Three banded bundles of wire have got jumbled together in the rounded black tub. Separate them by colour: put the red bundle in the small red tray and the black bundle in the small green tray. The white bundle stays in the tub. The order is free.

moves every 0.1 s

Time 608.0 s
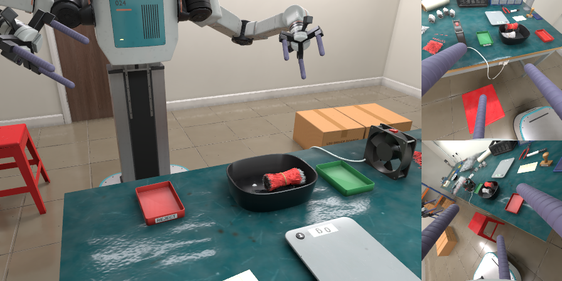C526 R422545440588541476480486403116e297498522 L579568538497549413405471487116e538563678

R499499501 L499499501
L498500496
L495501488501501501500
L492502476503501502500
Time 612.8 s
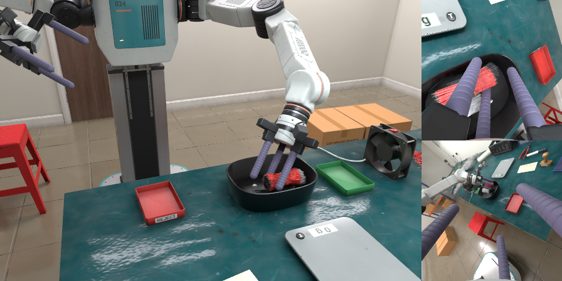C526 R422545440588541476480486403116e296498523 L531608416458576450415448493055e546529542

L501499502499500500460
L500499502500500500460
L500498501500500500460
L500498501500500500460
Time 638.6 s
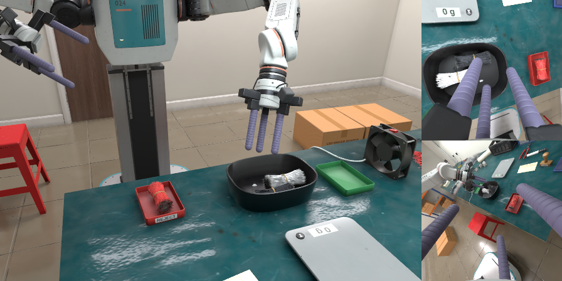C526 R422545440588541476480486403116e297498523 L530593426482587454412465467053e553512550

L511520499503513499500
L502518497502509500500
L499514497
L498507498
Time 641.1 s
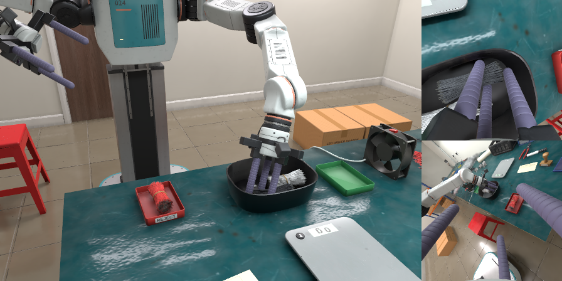C526 R422545440588541476480486403116e297498523 L528618416477589461408467479042e538533536

L500499502500500500490
L500496502500500500490
L500491503
L501483503
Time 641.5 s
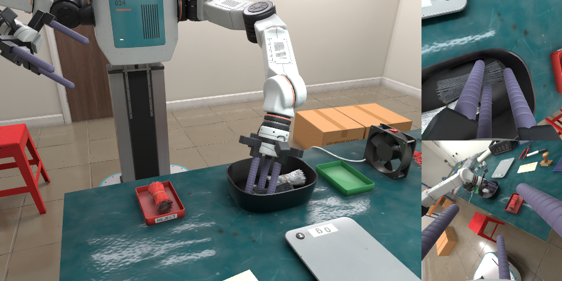C526 R422545440588541476480486403116e297498523 L528617416477589461408467479042e539532536

L501474504
L502467505
L505464506
L507468505
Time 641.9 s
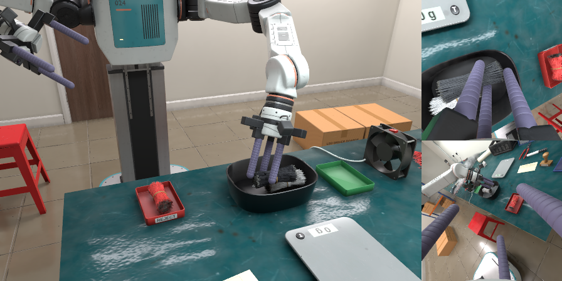C526 R422545440588541476480486403116e296498523 L529604418477589460408467479041e543524539

L506476504
L504486503
L503494502
hold
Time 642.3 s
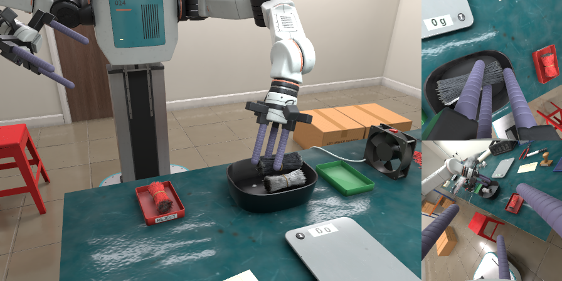C526 R422545440588541476480486403116e297498523 L531597418477589461408467479042e544521540

hold
hold
L504499503498497499500
L510499503497494497500
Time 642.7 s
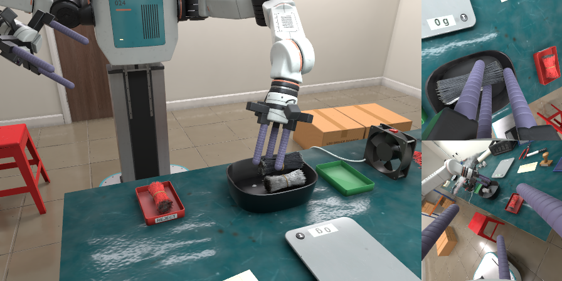C526 R422545440588541476480486403116e297498523 L532598419479589459408468477041e545520541

L517498504496490496500
L522499506495487495500
L524499506493485495500
L525498506493484495500
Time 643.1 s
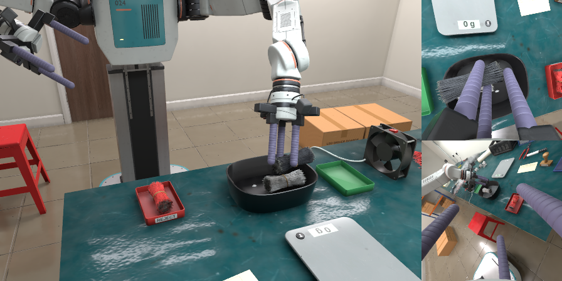C526 R422545440588541476480486403116e296498523 L542598420495586449413471461041e551516547

L525498507493483496500
L525499507493483497500e503487506
L526499507493483499500
L526498507494482500500
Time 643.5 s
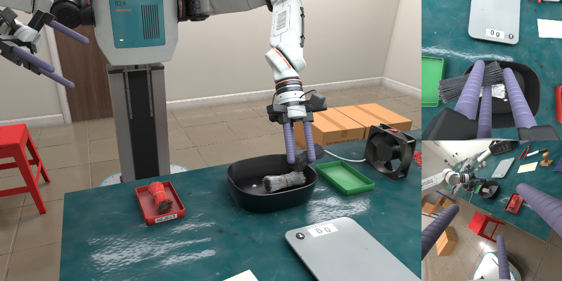C526 R422545440588541476480486403116e297498523 L551597422510580441422470445041e554510552

L526499507495482501500
L525500508495482501500
L526500508495482502500
L526500508496482504500
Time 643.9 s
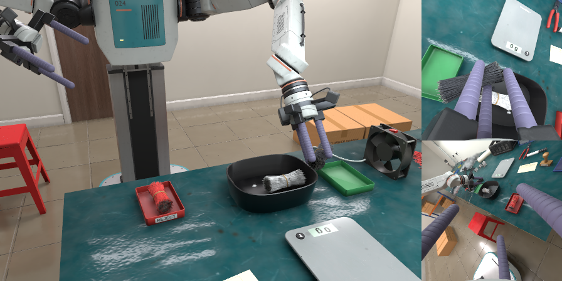C526 R422545440588541476480486403116e297498523 L563598425524576440440463429041e555508553

L526503509498482505500
L525504510499482506500
L525504510501482506500
L524506510502483507500
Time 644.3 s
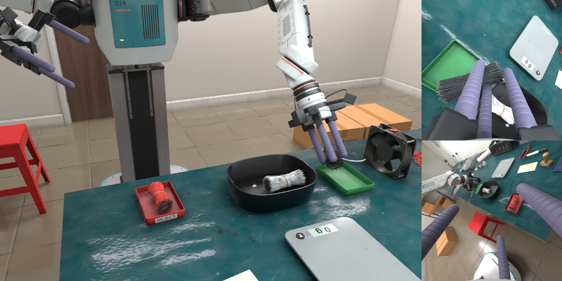C526 R422545440588541476480486403116e297498523 L575600429533579448468458415041e555510553

L523508510503483507500
L522510510504483507500
L521512509505484507500
L520516510506485507500
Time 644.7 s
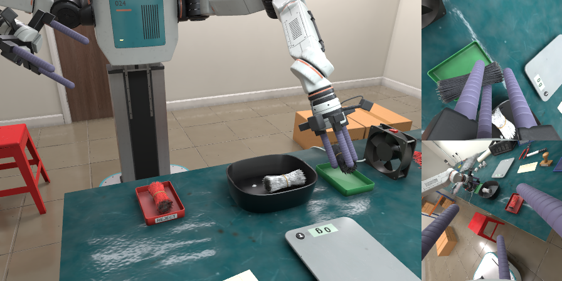C526 R422545440588541476480486403116e297498523 L585606433535586462495461408041e553515550

L517519509505487506500
L514522508505489505500
L509521505
L504516503
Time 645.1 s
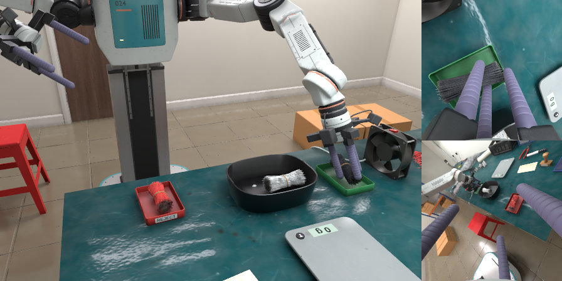C526 R422545440588541476480486403116e297498523 L590616435534590472509467406041e548524544

L502511503
L501506502
L500502501
hold
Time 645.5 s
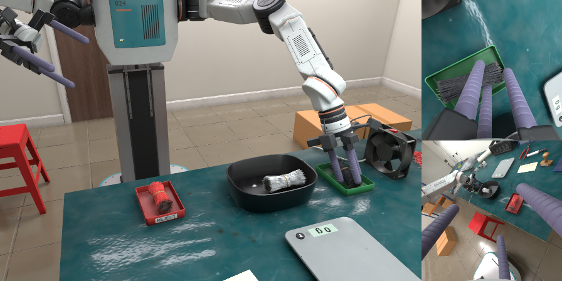C526 R422545440588541476480486403116e297498523 L591618435534590472509467406041e548526544

hold
L500501502500500500511
hold
hold
hold
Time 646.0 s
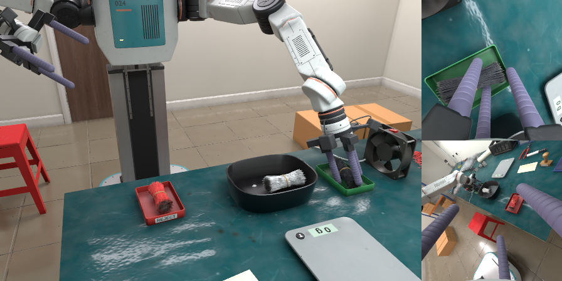C526 R422545440588541476480486403116e297498523 L591618435534590472509467406052e548526543

L498494502
L497488503
L495477506500499500504
L492466509
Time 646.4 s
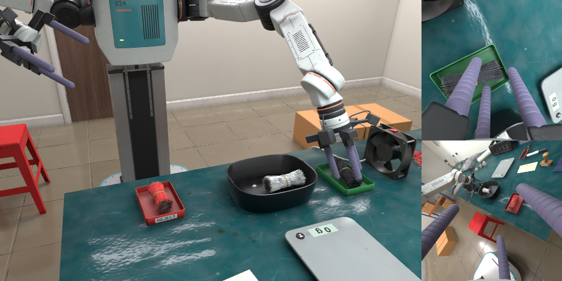C526 R422545440588541476480486403116e297498523 L590614436535590472510467406056e550522545

L491456508500500501509
L492453508
L494455507500500500506
L495460506
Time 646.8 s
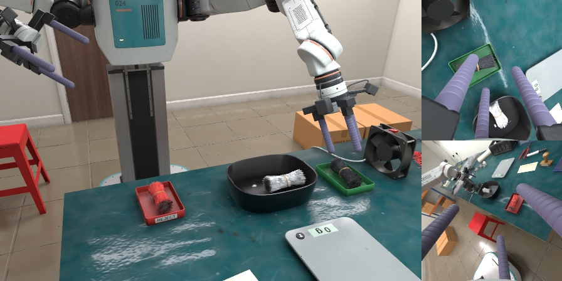C526 R422545440588541476480486403116e297498523 L586594439534589471510466406071e554509551

L496469504501500500503
L497478503
L498488503
L500494502
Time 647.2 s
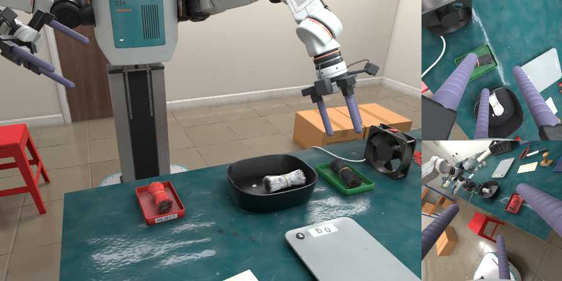C526 R422545440588541476480486403116e297498523 L585585440534590472509467406074e554503553

hold
hold
hold
hold
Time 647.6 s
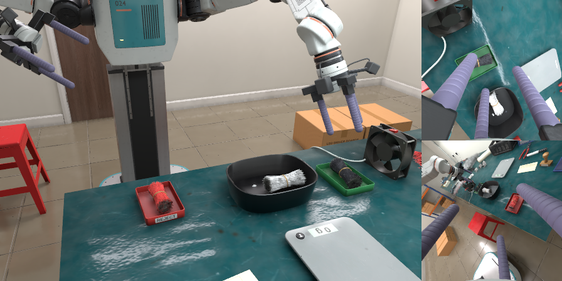C526 R422545440588541476480486403116e297498523 L585584440534590472510467406074e554503554

hold
hold
hold
hold
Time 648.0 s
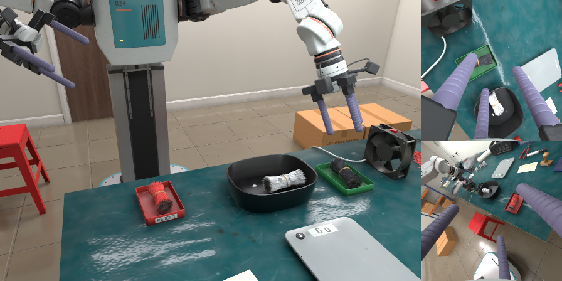C526 R422545440588541476480486403116e297498523 L585584440534590472510467406074e554503553

done
